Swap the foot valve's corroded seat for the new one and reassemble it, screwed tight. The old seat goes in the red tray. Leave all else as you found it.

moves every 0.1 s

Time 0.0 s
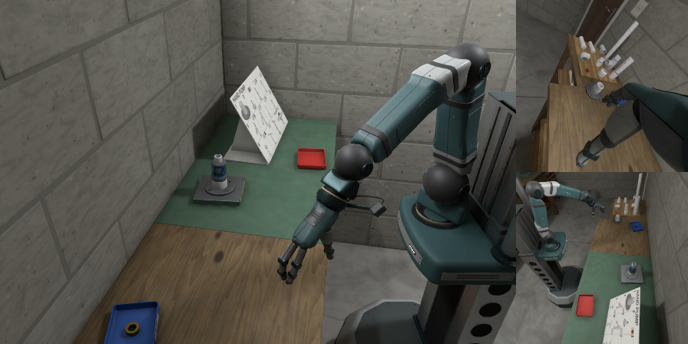C532 R524654403500600499417500444096t515488623i521606624m504606625e612568469

hold
R498499506500501501500
R495497516499503502500
R491495530499506502500
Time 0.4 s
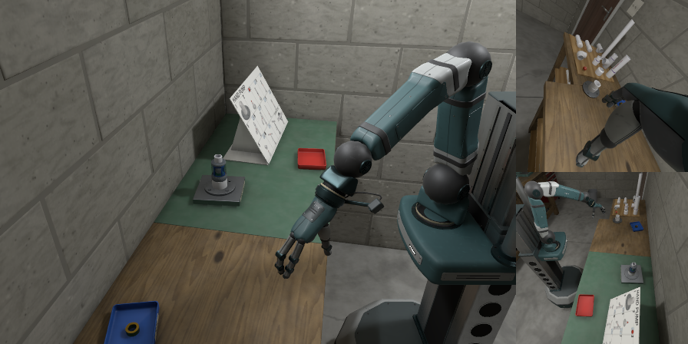C532 R522654408499600498416498447096t515488623i521606624m504606625e613567471

R486494541499509502500
R483494548500511502500
R482493551500512501500
R482494552500512500500
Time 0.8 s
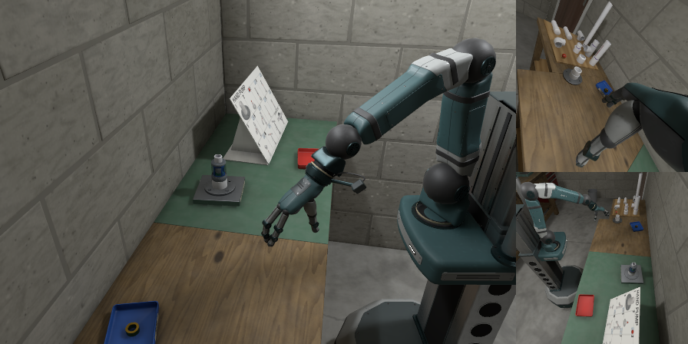C532 R516651428496600498408496461096t515488623i521606624m504606625e618567475

R481495553501513500500
R481495553501513500500
R481495554501513500500
R481496554501513500500
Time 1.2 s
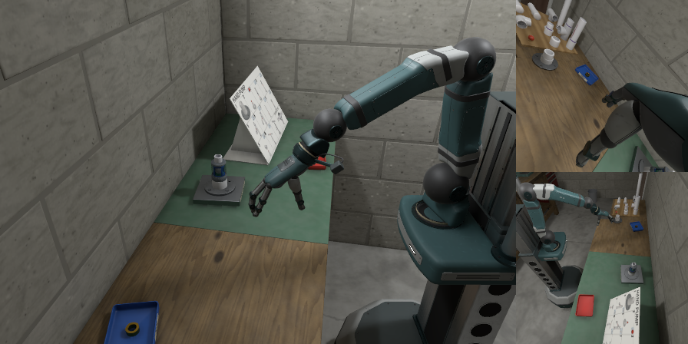C532 R508649450496600499402496480096t515488623i521606624m504606625e619566477

R481497554501513500500
R482497554501512500500
R482497555501512500500
R482498555501512500500
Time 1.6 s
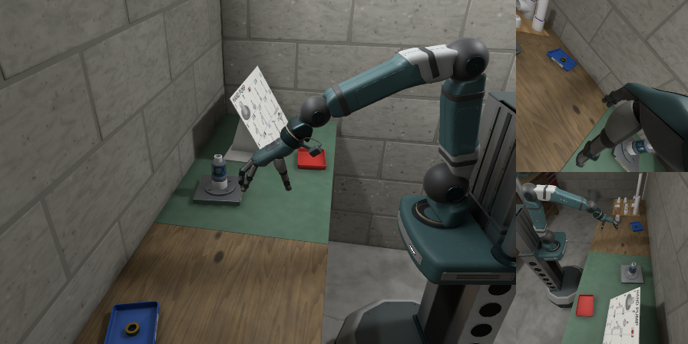C532 R501647472497600500400497498096t515488623i521606624m504606625e616567478

R482498554500512501500
R482499554501511501500
R482499555501511500500
R482499555500511500500
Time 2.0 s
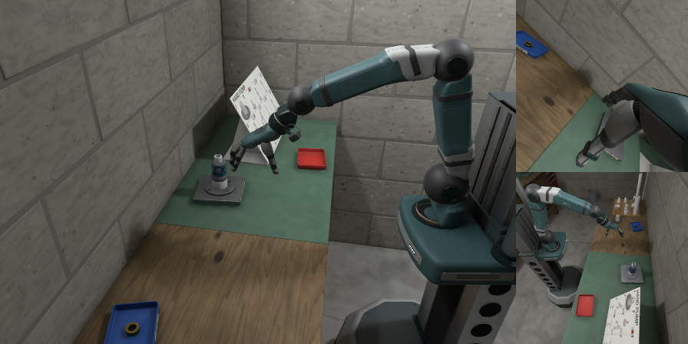C532 R494647494496600500401496515096t515488623i521606624m504606625e609568480

R482499554500510500500
R482500554501509500500
R482500554501509500500
R483500553500509501500
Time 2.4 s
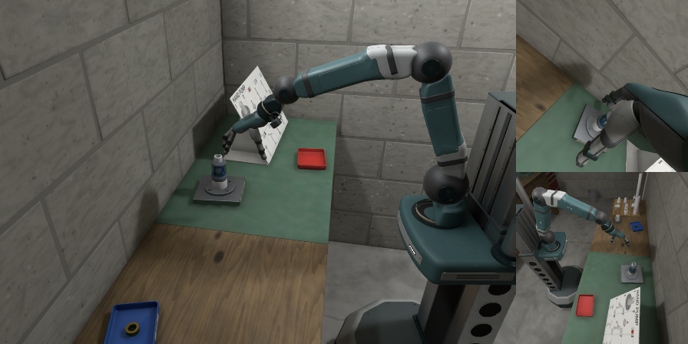C532 R486647516497600501404497529096t515488623i521606624m504606625e599571486

R484500551500508501500
R486500545501507500500
R489501537501505500500
R492500528501504501500
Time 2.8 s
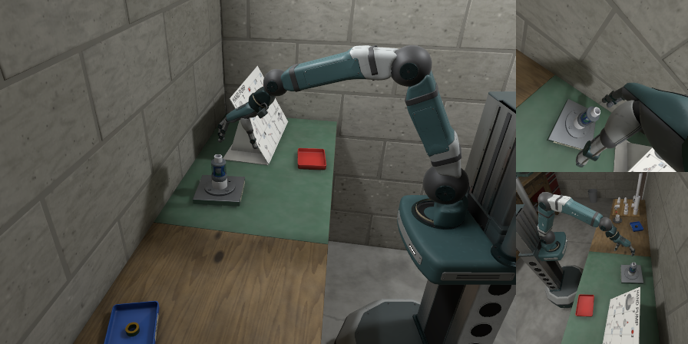C532 R481647534497600501408497538096t515488623i521606624m504606625e591575492

R494500519500503501500
R497500511
hold
R501499502
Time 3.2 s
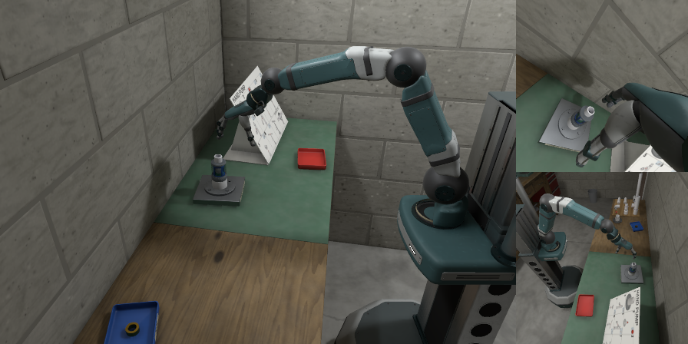C532 R479647538496600501408496540096t515488623i521606624m504606625e588576494

R500499501500500500500
hold
hold
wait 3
R496502502496506502500t500506501i500494501m500493500
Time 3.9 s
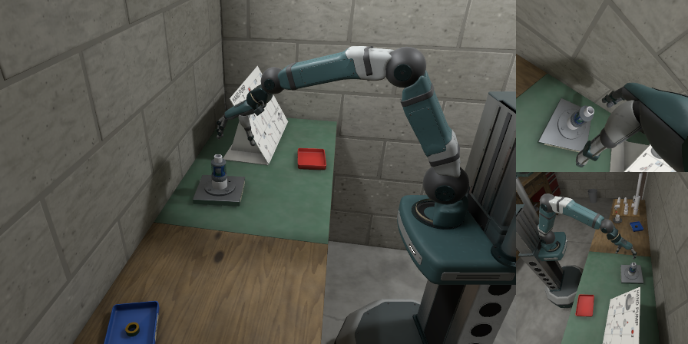C532 R479647538496600502408496540096t515488623i521606624m504606625e588576494

R492503505492512504500t500512501i500488501m500488500
R486505508491513505500t500512501i500486501m500488500
R481508509491513506500t500512500i500489500m500488500
R478512510491514506500t500504500i500498500m500498500
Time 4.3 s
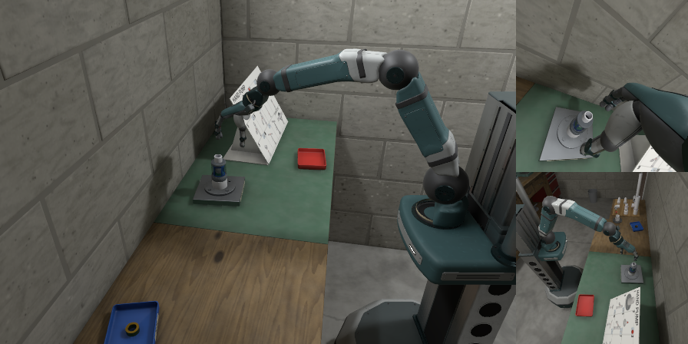C532 R475648540490599492416496555078t515500624i521592626m504594625e584579497

R477516511491513507500t500516500i500491500m500495500
R481521510492513508500t500506500i500498500m500498500
R486526508492513508500t501517499i500490500m500493499
R493528505492513509500t500495500i500502500m500498500
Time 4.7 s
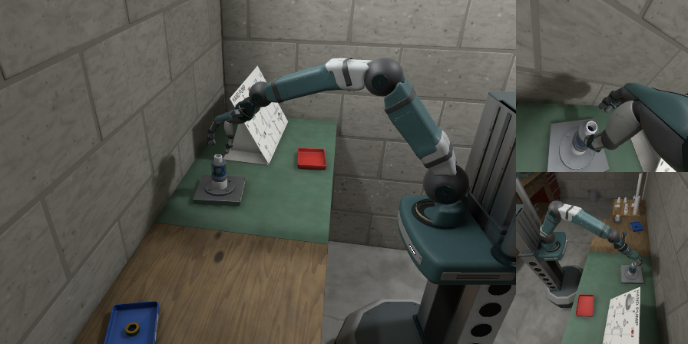C532 R464658544475595481431497572058t515513624i521584626m504588625e577585501

R499528503492512510500
R502524501492512510500
R502521501492511510500
R502518501493511511500
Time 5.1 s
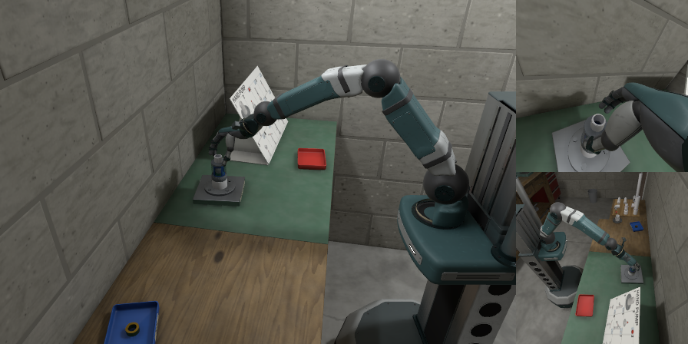C532 R464668545457587476446497584065t515507625i521587626m504587625e576586501

R503515501493510512500
R503511500493510513500
R503508500493509512500
R502504500496505507500
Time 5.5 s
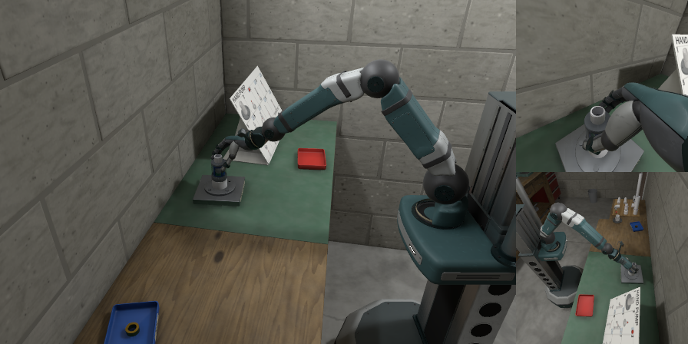C532 R464673545438575475460497591065t515507625i521587626m504587625e576586502

hold
hold
R500500500500500500500
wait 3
Rt500511500i500490500m500488500
hold
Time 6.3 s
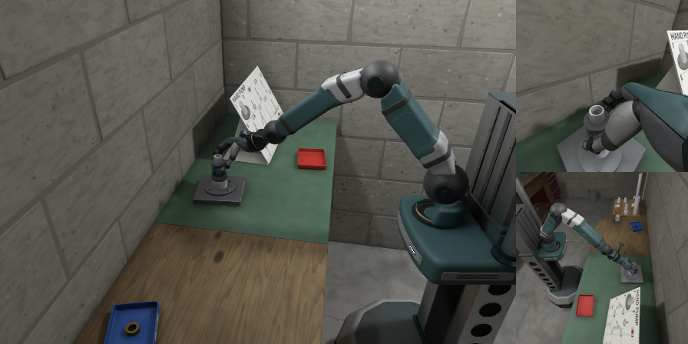C532 R464673545436573475461497592061t515509625i521585626m504584625e576586502

Rt500510500i500490500m500488500
Rt500510500i500493500
Rt500504499i500496499m500498499
Rt501517497i500488498m500494498
Rt502529492i499480495m500490496
Rt503532491i499478495m500488497
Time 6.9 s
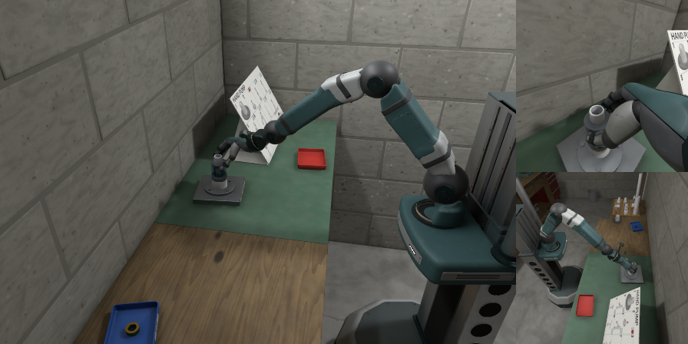C532 R464673545436573475461497592043t515518624i521576626m504576625e575586502

Rt503534490i499476494m500486497
hold
Rm501486496
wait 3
R500499500503497496500
R498499500507491488500
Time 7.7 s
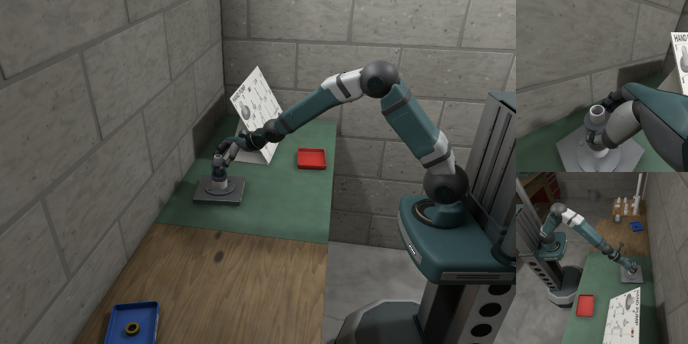C532 R464673545441577475457497590043t516518625i521576625m504575625e575586502

R496498500512485482500
R495497499516478478500
R495497497519473477500
R495498495521469479500t496535489m501489497
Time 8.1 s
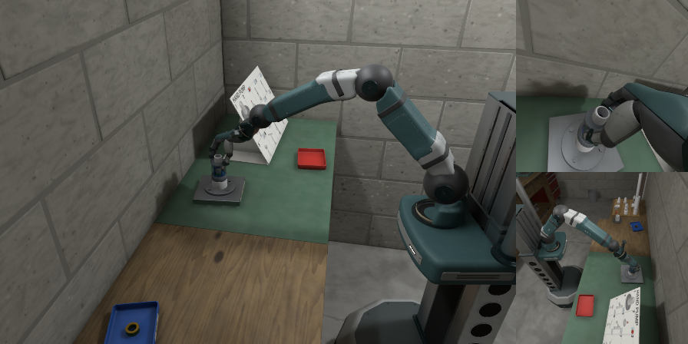C532 R464673545477596483428495570041t522517625i521575625m504573625e573589503

R496499494522467483500
R497500494523466486500t493534489
R498501494524466489500
R500502494525467492500
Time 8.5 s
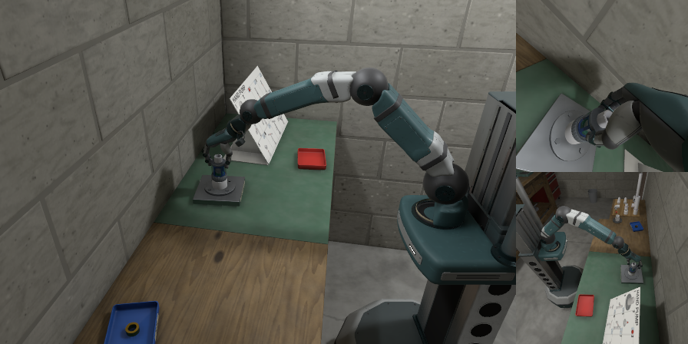C532 R463673544499599513403496525042t515518624i521575625m504575626e569591502

R501503496527468496500t499533490m500486495
R502503496528469499500
R503504497530471502500
R504504498531474505500
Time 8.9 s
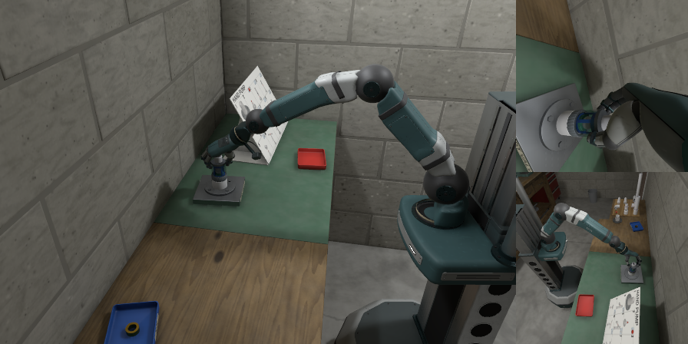C532 R464673543485585550403496478042t513518624i521574625m504575627e572588499

R503503499525481505500t501517497i500489498m501492498
R502502501513491503500t500501500i500500501m500499500
Rt500498500i500502500m500502500
Rt499497500i500504500m500504500
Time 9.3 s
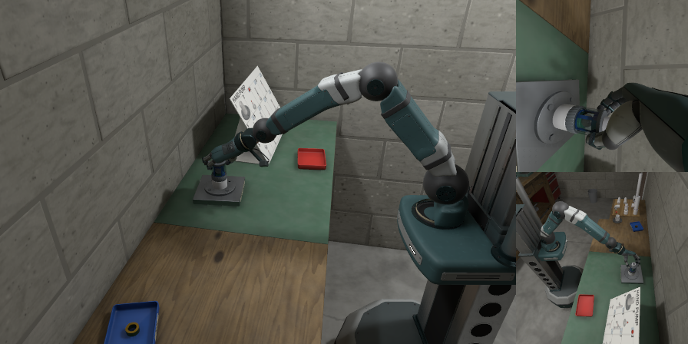C532 R464673543475575561406497465046t514516624i522577626m504577627e573586497

Rt500491500i500509500m500509499
Rt501493500i499510500
R500500500t501496500i499505500m500503499
Rt501500500i500499500
Rt501501500i500497500
hold
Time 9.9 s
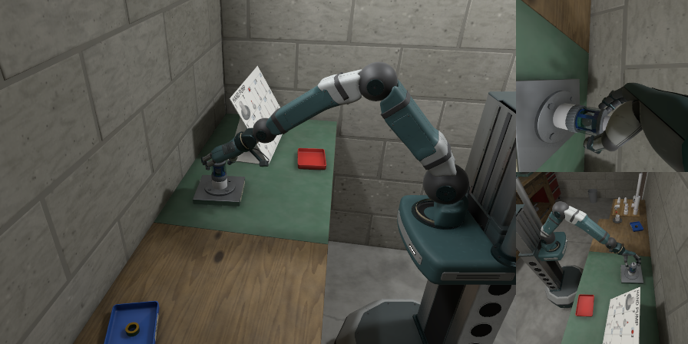C532 R464674544475575561406497466059t515509624i521584625m504584626e573586498

hold
R498498502485511496500i500501500
R497496504471523494500
R496496505467529496500
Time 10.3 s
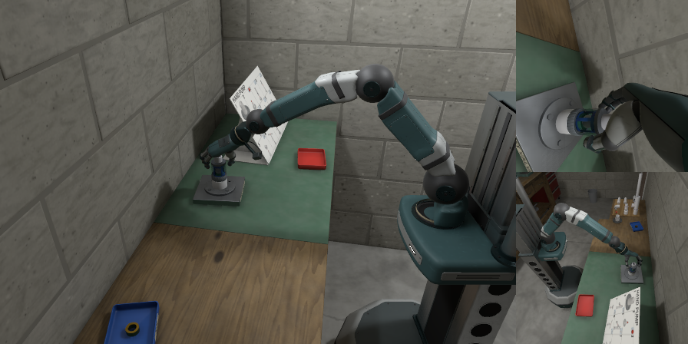C532 R464673544491590542401495488059t515510624i521584625m504584626e572588499

R497498505468532499500
R499498505470534502500
R497498502473533505500
R485498489484519504500
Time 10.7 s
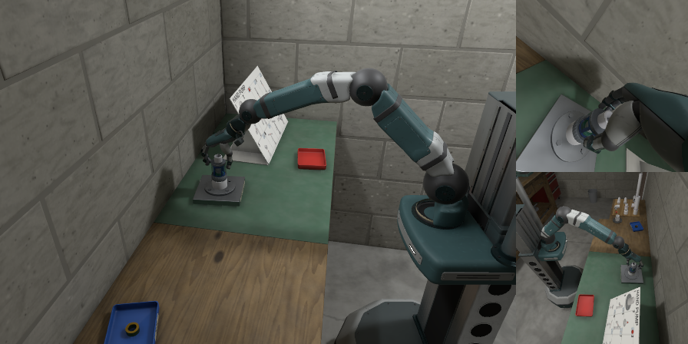C532 R462673543497600503407496537060t515510624i521584625m504584626e569592502

R474499481495503502500
R484500495500499501500
R501500516500502500500
R510499523500504500500
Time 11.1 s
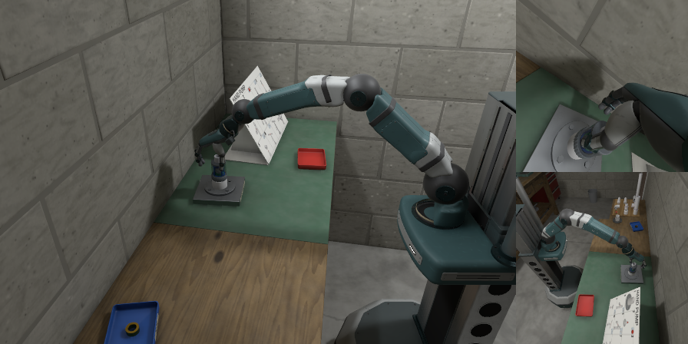C532 R458673543497600501408497539064t522506624i521584625m504584626e565596503

R510499522500503501500t495501500
R503499521501503501500t492506500
R495499521t492510500
R487500516501501500500t494514500
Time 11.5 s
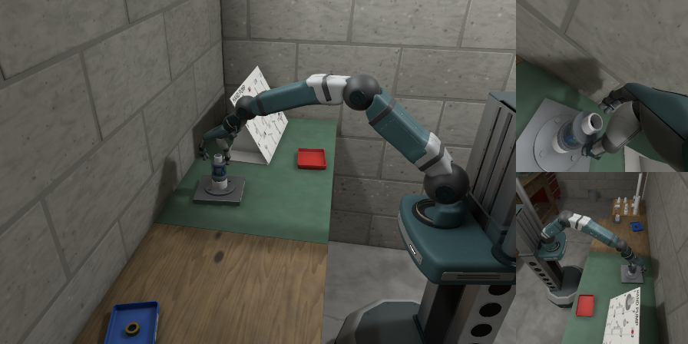C532 R459672552497600502409496542068t510501624i521584625m504584626e566597506

R482500510500500500500t499515500
R480499501500499500500t505515501
R481499493500498500500t510512501
R486500484500497500500t512507501
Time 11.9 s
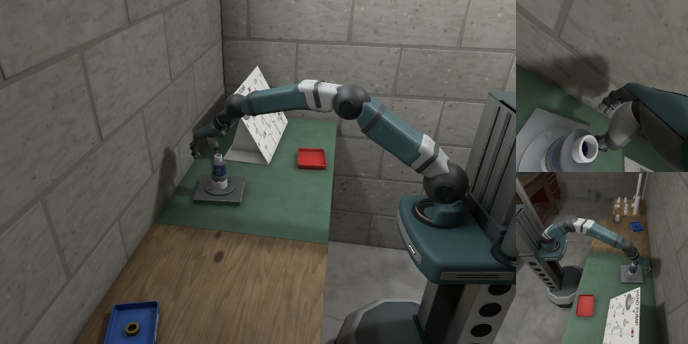C532 R451672552497600501409497540048t505521623i521584625m504584626e560604507

R493501479500497501500t513500501
R503501480500498501500t512491502
R512502484500499500500t511486502
R518503491t507482502
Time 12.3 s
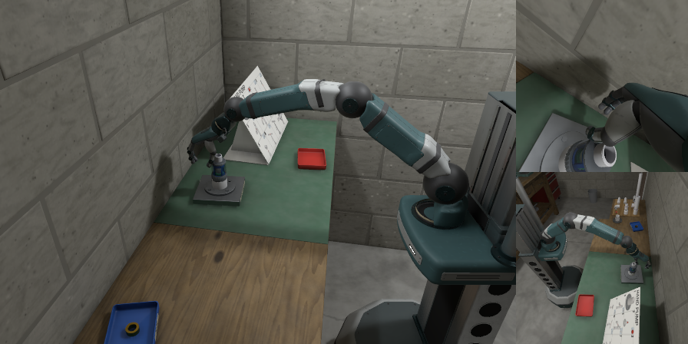C532 R451671544496600501407496537045t520525623i521584625m504584626e561601504

R521503497t501481501
R520502507500502500500t497482500
R516501514500503500500t495487500
R509500518500502500500t493493500
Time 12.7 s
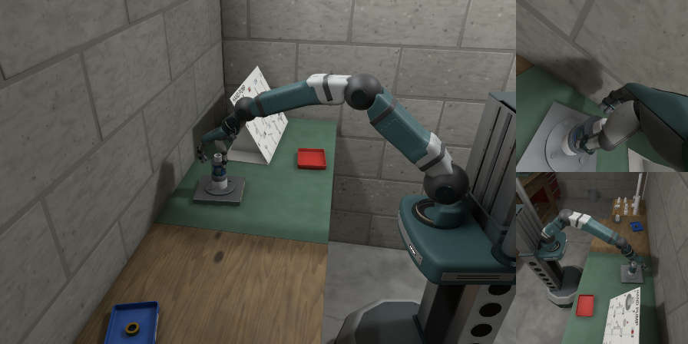C532 R459672547497600501409497541069t526500624i521584625m504584626e566595504

R502500519501502500500t492500500
R493500517t491505500
R486500514t490510500
R480500507t492513500
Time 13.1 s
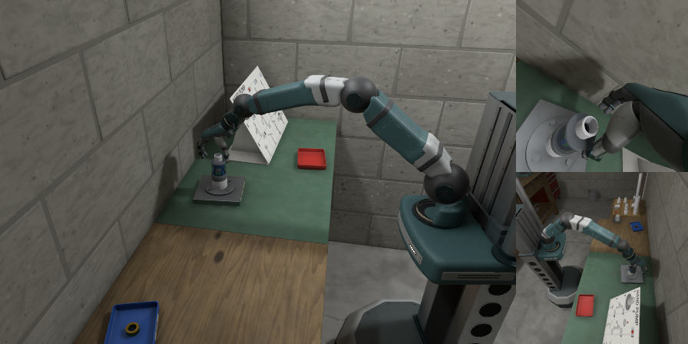C532 R458672553497600502409497542072t511498623i521584625m504584626e564599507

R478500499500499501500t500514500
R482499489500498501500t507512501
R487500482500497500500t512510502
R496501479500498500500t518501502
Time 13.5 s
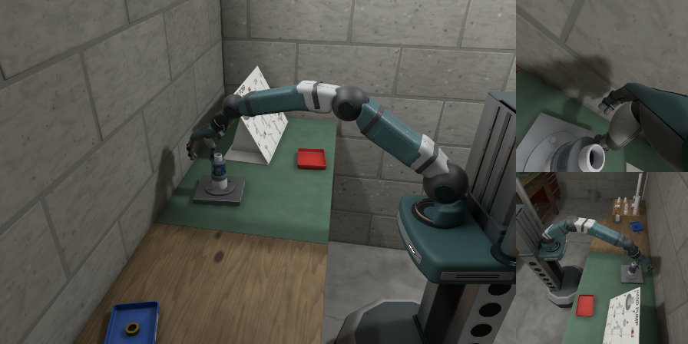C532 R449671548497600502408496538046t504523622i521584625m504584626e559604506

R506502481500499500500t518492502
R515503487t513486502
R520503494t508483502
R521503501500501500500t501482501
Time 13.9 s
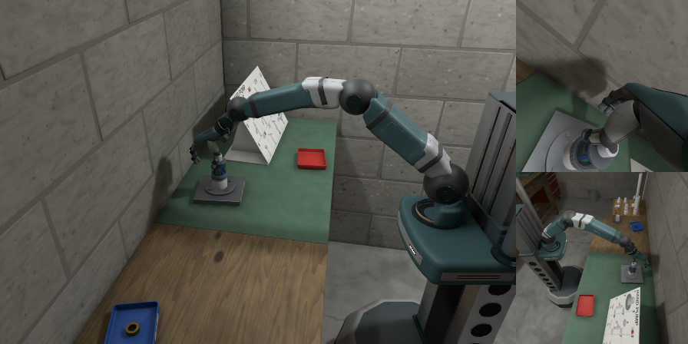C532 R454671543497600501407496537055t526514624i521584625m504584626e563598503

R520502509500502500500t497485500
R515501516500503500500t492490500
R509501520500503500500t491496500
R509501524501503500500t490502500
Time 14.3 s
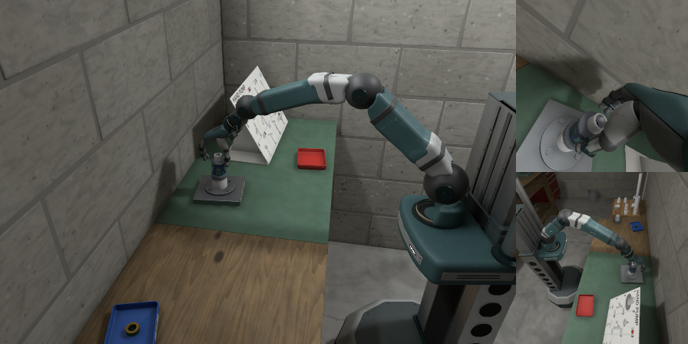C532 R461671550497600501409497542071t522499624i521584625m504584626e567595505

R510500521500505501500t492506500
R508501495494509504500t494507500
R505501470488514507500t498507501i500498500m501498500
R505500475483521511500t500507501
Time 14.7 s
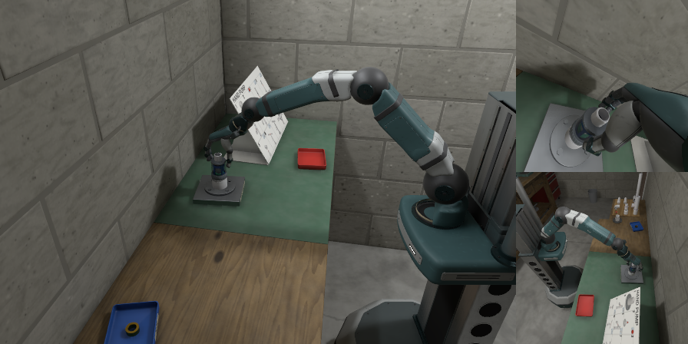C532 R463672545488599490418496557061t515507624i521583625m504583626e570591504

R504501494481527515500t501508500i500495500m500497499
R504502502481528519500t500503500i500499500m500500499
R504502501481527523500t500506499i500495499m500496499
R505502501482525527500t500504500i500495500m500495500
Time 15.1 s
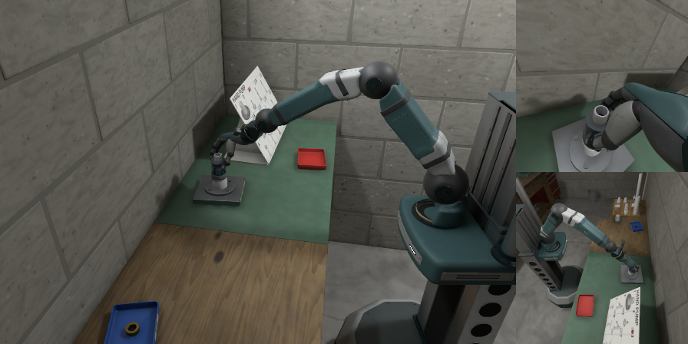C532 R464672544451584476450496586051t515514624i521579625m504580625e575587502

R506503501484521527500t500504500
R504503500490512518500t500505500i500497500m500499500
R501501500498502504500t501517497i499489498m500497499
R497498500509490485500t502528493i499482496m500492498
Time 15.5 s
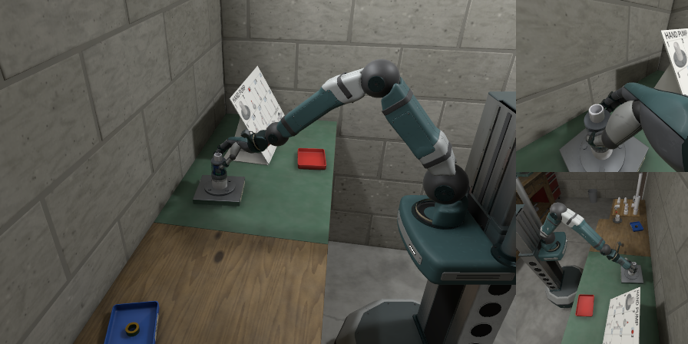C532 R464672544435572475461497592044t516518624i521577625m504578625e576586502

R494496500517478471500t502525494
R493496499522471468500t501523495i500483497m500491499
R494497498524466472500t500519496i500486498m500493499
R495498497526463478500t500516497i500489499m500496499
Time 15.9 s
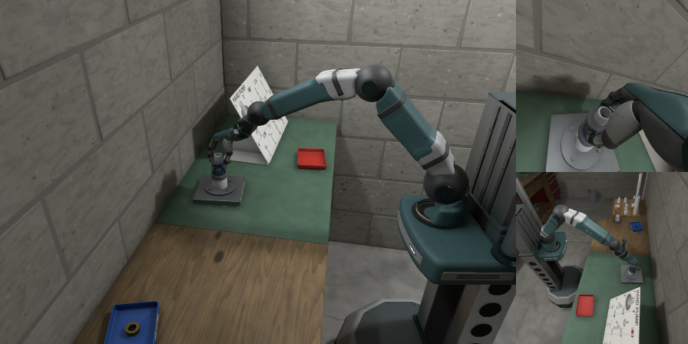C532 R463672544483597486423495564043t516518624i521576625m504576625e572589502

R497500496527462483500t499511498i500492499m501497499
R498501495528461487500t499508499i500494499m501498499
R499501495530461491500t499505500i500495500m501499500
R501502495532463496500t499504500i499497500
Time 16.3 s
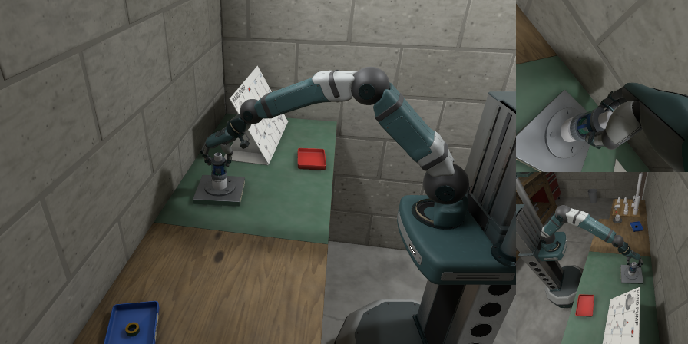C532 R463672544498598519401495516044t516517624i522576625m504577625e570590501

R503503495534465500500t499504500i500498500
R504505496536468504500t500502500i500499500m500499500
R504505496535474507500t500499500i500501500m500501500
R503503497522485506500t500497500i500502500m500503500
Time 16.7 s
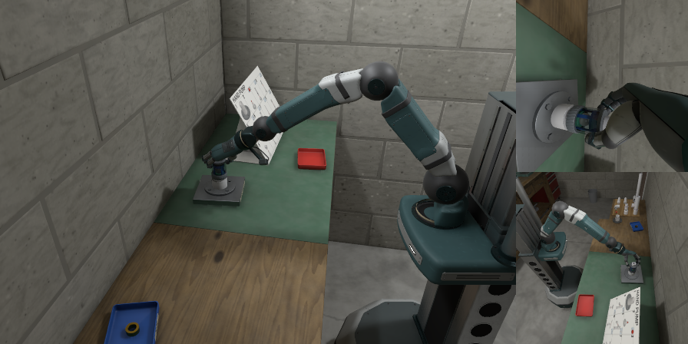C532 R464672544476576561406496467047t515516625i522578625m504578626e574586498

R501501499508495502500t500495500i500504500m500505500
Rt500495500i500505500m500504500
R500500500t500497500i500503500m500502499
hold
hold
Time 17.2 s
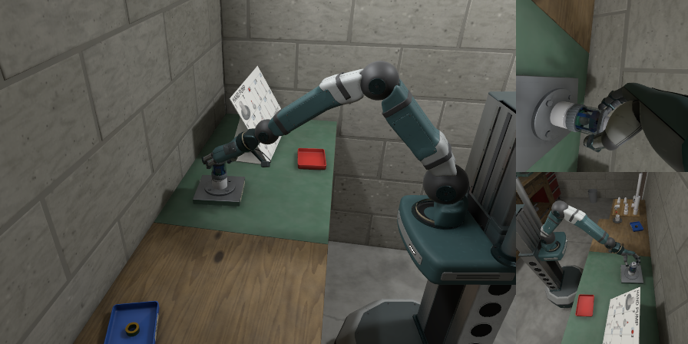C532 R464672543472571565407497462056t515511625i522582625m504582625e574586497

R498498502484511496500
R496497504468523492500
R496496505464530493500
R497497505466533497500
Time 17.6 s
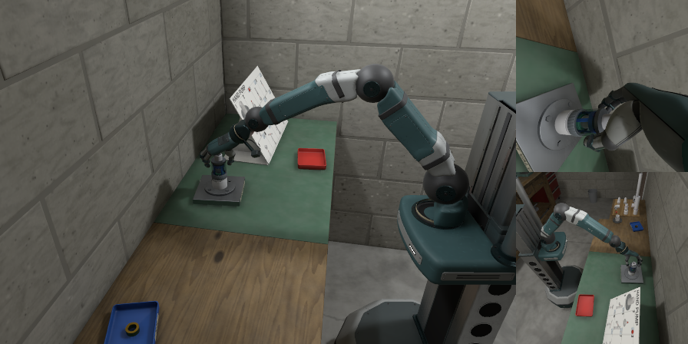C532 R464672544493592539400496491056t515511625i522582625m504582625e571589500

R498497505468536503500
R500499505469538507500
R501499505471539511500
R503500505473539515500
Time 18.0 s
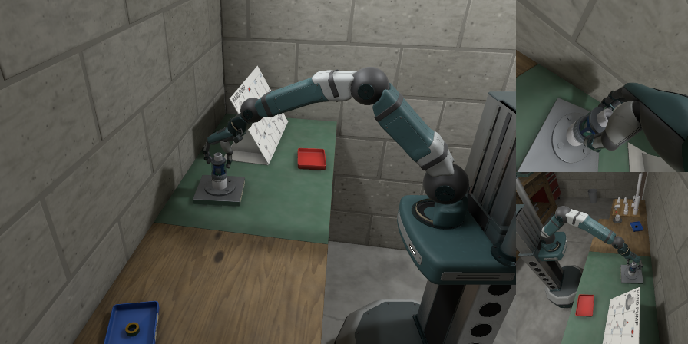C532 R463672544493600496412496548056t515511625i522582625m504582625e570591502

R504501504474538521500
R505501502476535525500t500506500i500495500m500495500
R506503502477531530500
R507504502480526532500i500495500m500495500
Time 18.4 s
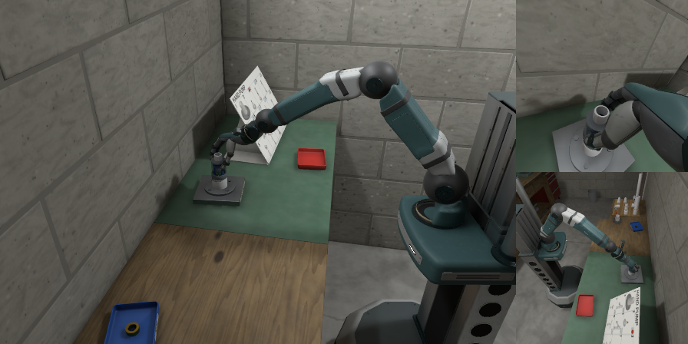C532 R464672544449583476451496587049t516515625i522579625m504579625e575586502

R505503501487515522500t500503500m500499500
R501501500497504506500t500514498i499491499m500496500
R496498500508490485500t501525494i499485497m500493498
R494496500517478471500t502526494i499484497m500492498
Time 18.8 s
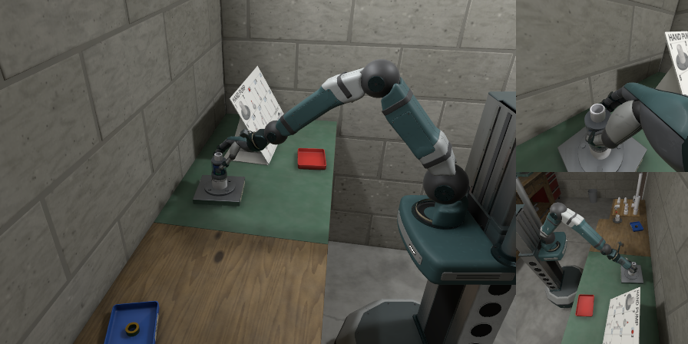C532 R464672545435572475461497592045t516517625i521577625m504577625e576586502

R494496499522471469500t501522495m500491498
R495497498524466472500t500516497i500488498m500493499
R496498497526463477500t499512498i500491499m500495499
R497499497527462483500t499508499i500493499m500496499
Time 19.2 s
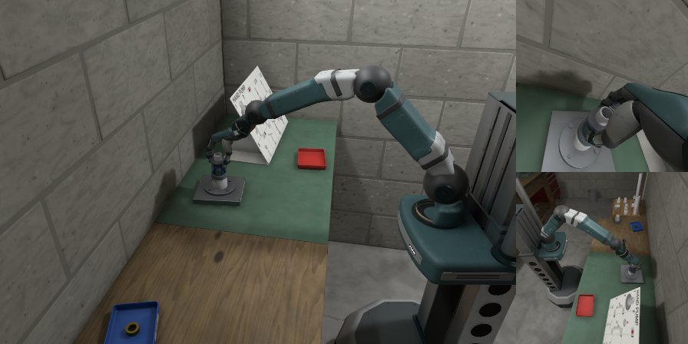C532 R463672544487599490419495558043t516518624i522576625m504577626e571590502

R499500496528461487500t499506499i499495499m500497499
R500501495530461491500t499505499i499496499
R501502495532463496500t498504499i499498500m500498499
R503502495534465500500t499503499i500498500
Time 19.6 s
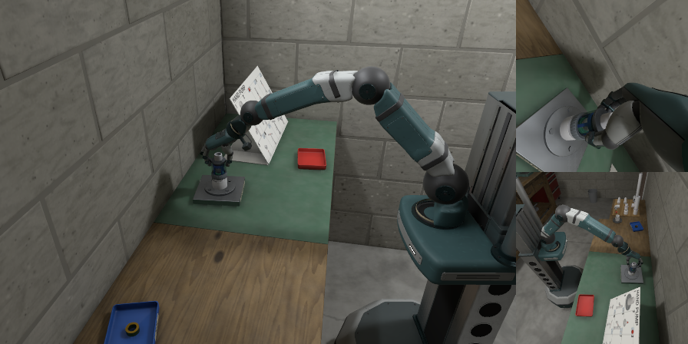C532 R463672544498597525400496508045t516517624i521576625m504577625e570590500

R504503496536468505500t500501500i500499500m500499500
R504504496535474508500t501499500i500501500m500501500
R503503497522485506500t501498500i500503500m500503500
R501501500505497501500t500496500i500505500m500505500
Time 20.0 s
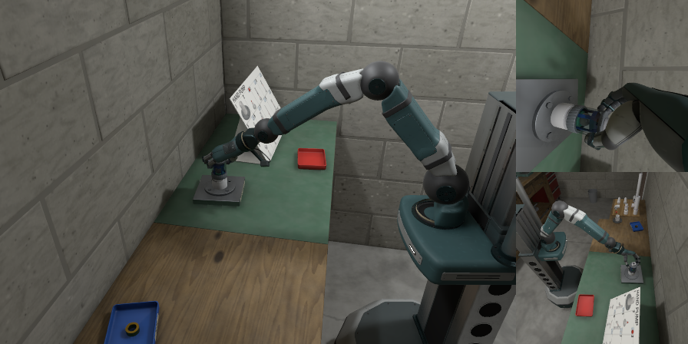C532 R464672543472571564407497463048t516515624i521578625m504579626e574586497

R498498503485510495500t499496500i500505500
R496497504470522492500i500503500
R496496504465529494500
R497496505465534498500
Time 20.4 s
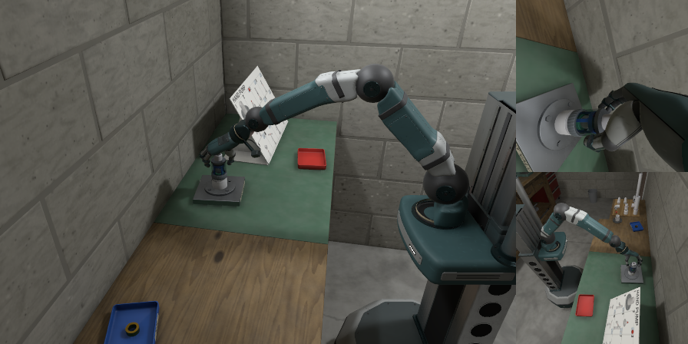C532 R463672544492592539400495491056t516511624i521582625m504582626e571589500

R499497505467536502500
R500499505471535505500
R500499503483522504500
R500500501494508502500t500506500i500495500m500495500
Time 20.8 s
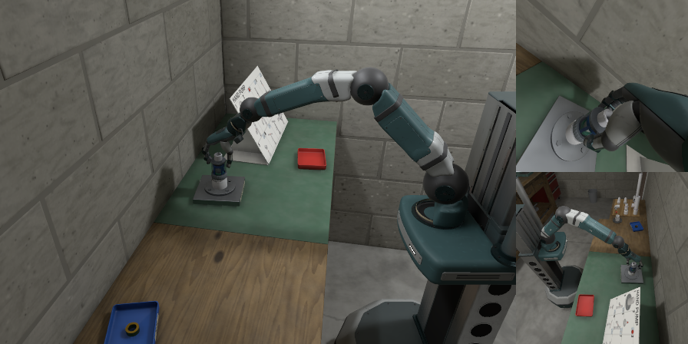C532 R463672544497600502408497538056t516511624i521582625m504582626e570591502

hold
Ri500495500m500495500
Rt499504500i500495500m500494500
Rt499500500i499500500m500499500
